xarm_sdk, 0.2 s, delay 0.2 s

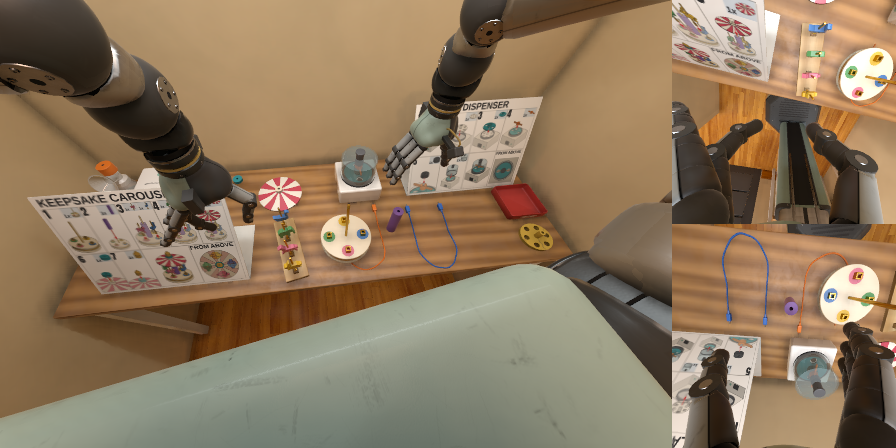R 460 -319 268, 0 0 -100, 0 100 0, 126, tips 0 -75 145, 23 74 147, 0 74 147, -23 74 147. L 394 123 306, 0 0 -100, 0 -100 0, 50, tips 0 35 145, 23 -102 130, 0 -32 147, -23 -102 130. Base. Camera 124 -12 669, 49 -14 -86, -27 -96 1
right.set_servo_cartesian([459.6, -319.1, 267.9, -179.8, -0.2, -180.0])
right.set_gripper_position(850)
right.move_thumb(0.0, -75.3, 145.1)
right.move_index(23.0, 73.7, 146.7)
right.move_middle(0.0, 73.7, 146.7)
right.move_ring(-23.0, 73.7, 146.7)
left.set_servo_cartesian([393.6, 123.2, 306.1, 179.7, 0.2, 0.1])
left.set_gripper_position(336)
left.move_thumb(0.0, 35.1, 144.7)
left.move_index(23.0, -101.9, 129.8)
left.move_middle(0.0, -32.4, 146.9)
left.move_ring(-23.0, -102.0, 129.8)
base.move(0.0, 0.0, 0.0)

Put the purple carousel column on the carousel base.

right.set_servo_cartesian([457.6, -323.7, 267.1, -180.1, -0.1, -180.0])
left.set_servo_cartesian([391.7, 118.5, 307.3, 180.1, 0.1, 0.0])
left.set_gripper_position(338)
left.move_thumb(0.0, 35.1, 144.6)
left.move_index(23.0, -103.5, 129.1)
left.move_middle(0.0, -32.7, 146.9)
left.move_ring(-23.0, -103.5, 129.1)
base.move(-59.5, -81.9, -9.0)
